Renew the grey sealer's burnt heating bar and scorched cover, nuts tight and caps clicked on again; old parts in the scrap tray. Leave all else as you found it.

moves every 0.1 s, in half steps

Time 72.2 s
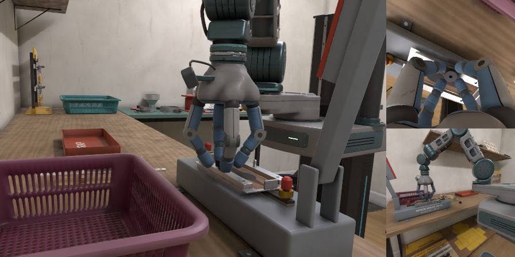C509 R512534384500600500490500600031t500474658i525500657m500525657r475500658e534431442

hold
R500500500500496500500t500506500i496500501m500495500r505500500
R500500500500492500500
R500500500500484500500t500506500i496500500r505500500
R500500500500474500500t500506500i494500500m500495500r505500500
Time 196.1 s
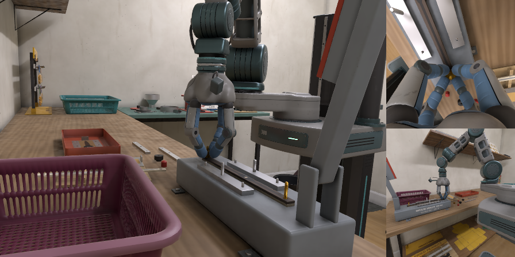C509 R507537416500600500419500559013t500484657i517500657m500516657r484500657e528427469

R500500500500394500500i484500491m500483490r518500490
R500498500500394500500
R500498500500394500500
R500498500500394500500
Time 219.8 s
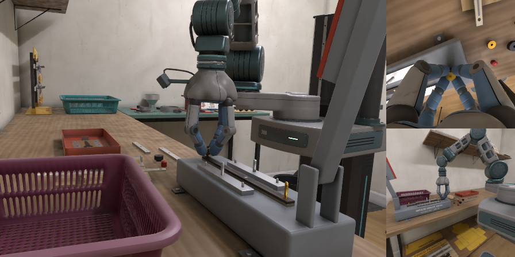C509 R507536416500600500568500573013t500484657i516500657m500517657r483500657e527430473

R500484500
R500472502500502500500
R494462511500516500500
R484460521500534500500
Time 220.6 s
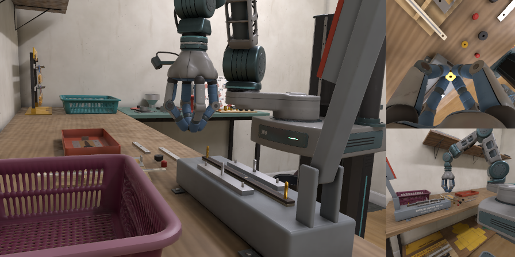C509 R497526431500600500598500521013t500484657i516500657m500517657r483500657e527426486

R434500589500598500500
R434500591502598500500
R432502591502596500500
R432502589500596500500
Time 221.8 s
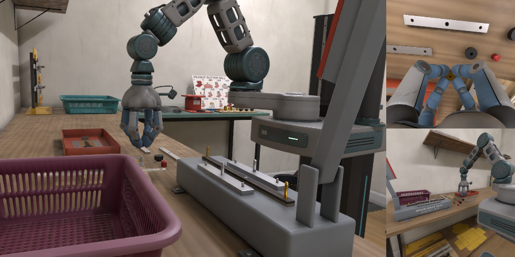C509 R463548475500600500470500405013t500484657i516500657m500517657r483500657e509433499

R502540500500514502500
R502526500
R500512498500500500500
hold
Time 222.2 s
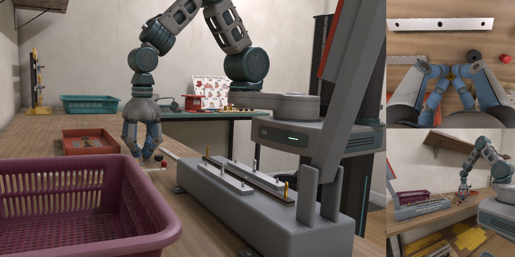C509 R463554475500600500463500407013t500484657i516500657m500517657r483500657e506435497

hold
hold
Rt500505498i491500496m500491496r509500496
Rt500499500i499500500m500499500r499500500
Rt500498500i502500500m500502500r498500500
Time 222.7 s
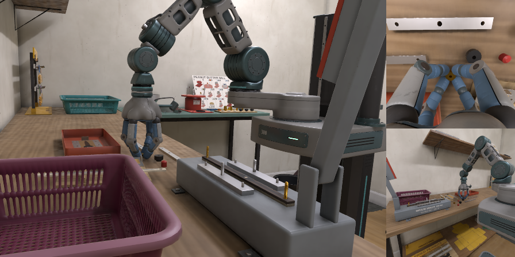C509 R463554475500600500464500407015t500483657i517500658m500518657r482500657e506435497

Rt500496500i504500500m500504500r497500500
Rm500503499
hold
Rt500499500i502500500m500501500r499500500
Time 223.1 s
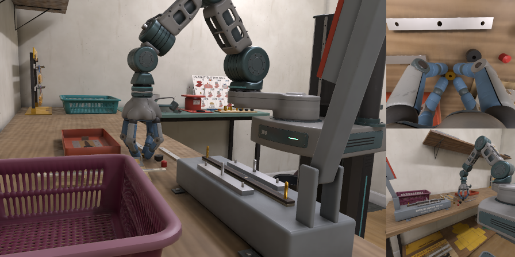C509 R463554475500600500464500407022t500479657i520500658m500521657r480500657e506435497

Rt500499500r499500500
R500490500r499500500
R500474500500502500500r499500500
R500452500500510500500
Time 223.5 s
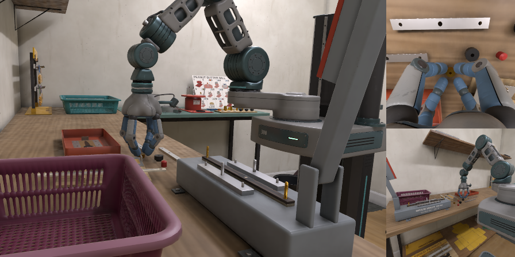C509 R463550475500600500462500407024t500478657i522500658m500522657r479500657e507434498

R502432498500520500500
R506418489500530500500
R517408475500538500500
R529418453500540498500m500501500
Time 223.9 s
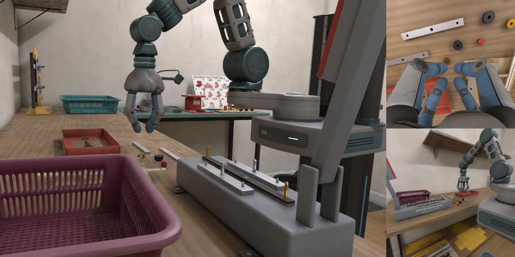C509 R466532471499600500441499419024t500478657i522500658m500521657r478500657e517427501

R546444429500540498500
R555470413500542498500
R559488407500542500500
R561498408500540500500e511498461
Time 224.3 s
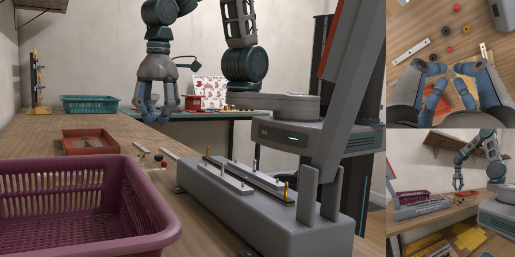C509 R478526453499600500420499441025t500478657i522500658m500522657r478500657e524424495

R561502406500540498500e508502459
R561500408500540498500
R561500406498540500500
R561500406498542500500
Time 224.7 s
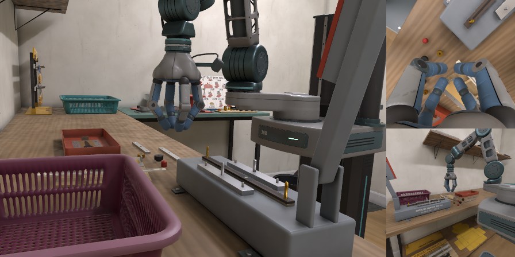C509 R491526433500600500406500467025t500478657i522500658m500522657r478500657e526425485

R561500408498542500500
R559500405500542500500
R559500405500540500500
R559500407498540500500
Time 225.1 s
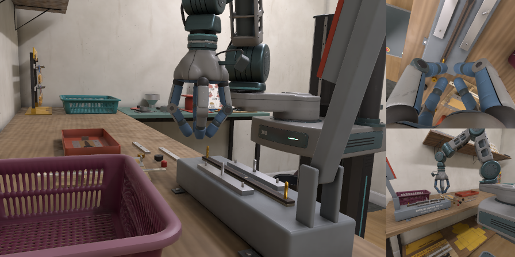C509 R504526412500600501400500498025t500478657i522500658m500522657r478500657e529426471

R561500408498542500500
R560502410500540500500
R558506411500538500500
R547512426498534500500
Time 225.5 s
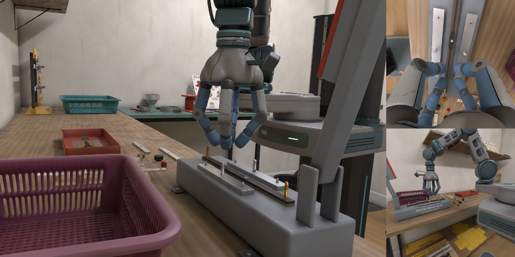C509 R515527395500600501403500524025t500478657i522500658m500522657r478500657e533428456

R532520449498526500500
R517518475498516500500
R506508491
hold
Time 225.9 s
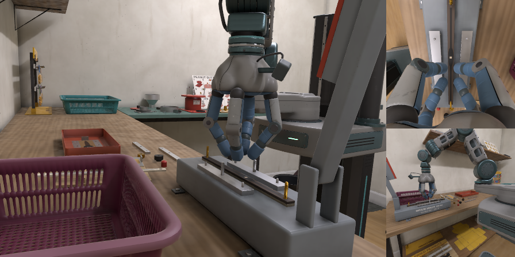C509 R520530388500600500407500536025t500478657i522500658m500522657r478500657e535430449

R500500500
hold
R500508500
R500520502
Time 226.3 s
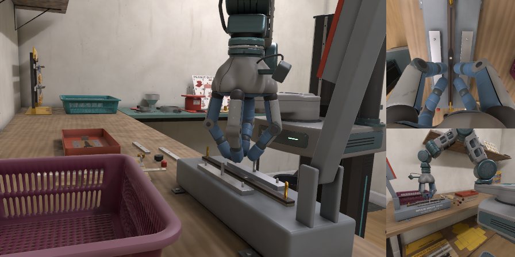C509 R520531388500600500407500536025t500478657i522500658m500522657r478500657e535430449

R500526502
R500524500
R500520500
R500518500
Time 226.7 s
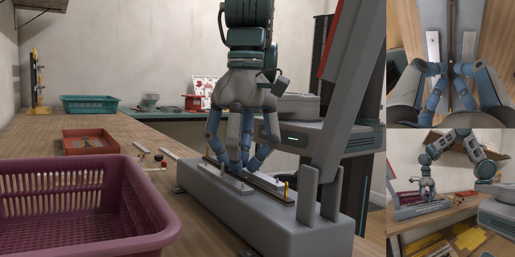C509 R520536388500600500407500536025t500478657i522500658m500522657r478500657e534431446

R500514502
hold
R500500500
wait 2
Rt500504500i495500500m500496500r504500500
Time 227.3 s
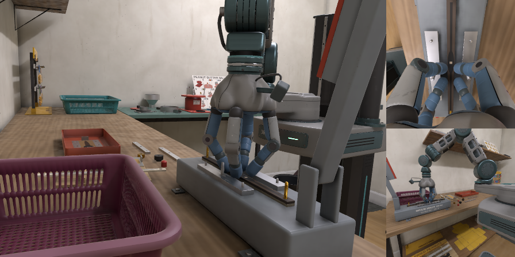C509 R520538388500600500407500536024t500479657i521500658m500522657r478500657e534432446

hold
Rt500505500i495500500m500495500r504500500
Rt500505500i495500500m500495500r505500500
Rt500505500i495500500m500495500
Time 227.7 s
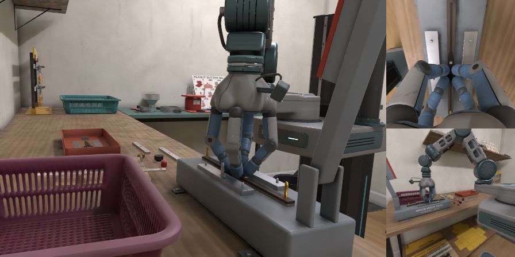C509 R520538388500600500407500536013t500485657i515500658m500517657r484500657e534432446

Rt500505500i495500500m500495500r505500500
Rt500499500i499500499m500495500r505500500
Rt500503498i494500497m500496498r504500498
Rt500508496i487500493m500489494r511500494
Rt500513493i481500489m500483489r517500489
Ri480500489m500482489r518500489
Rt500513493
hold
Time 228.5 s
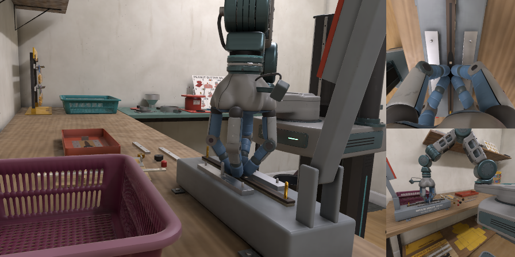C509 R520538388500600499407501536011t500485658i515500658m500515658r485500658e534432446

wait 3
R500498500
R500492500
R500486500
R500484500
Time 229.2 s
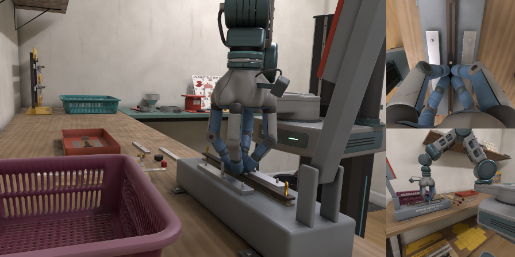C509 R520536388500600500407500536011t500485658i515500658m500515658r485500658e534431447

R500482500
R500478500e498498512
R500476500
R500476502
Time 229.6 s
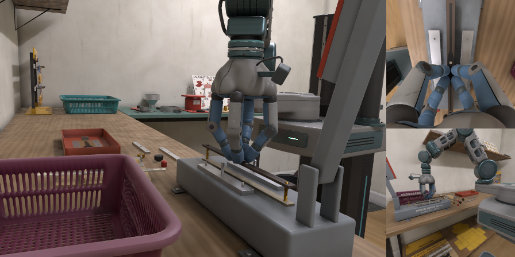C509 R520532388500600500407500536011t500485658i515500658m500515658r485500658e534431449

R500484500
R500492500
hold
hold
hold
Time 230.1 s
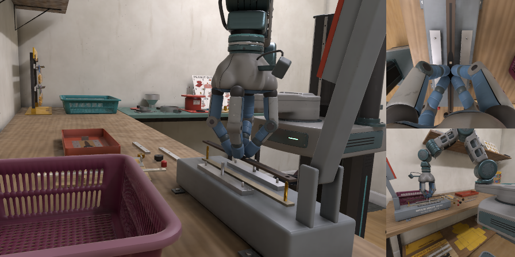C509 R520529388500600500407500536011t500485658i515500658m500515658r485500658e534430450

R489486514
R474474532
R454476556
R439486576
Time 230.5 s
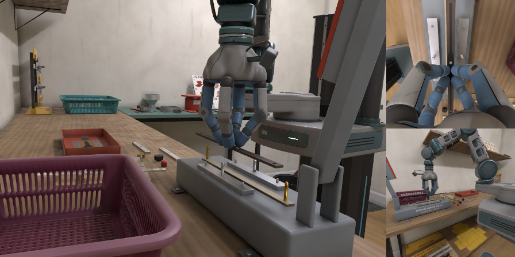C509 R515526394500600499407500536011t500485658i515500658m500515658r485500658e533428456

R431494584
R428498588
R428500586502500500500
R428500586
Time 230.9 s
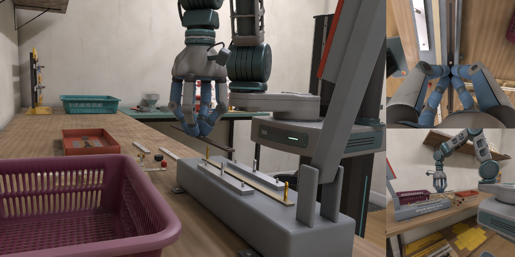C509 R499525413500600500407500536011t500485658i515500658m500515658r485500658e528426469

R428500586
R430500588
R430500586
R430500586
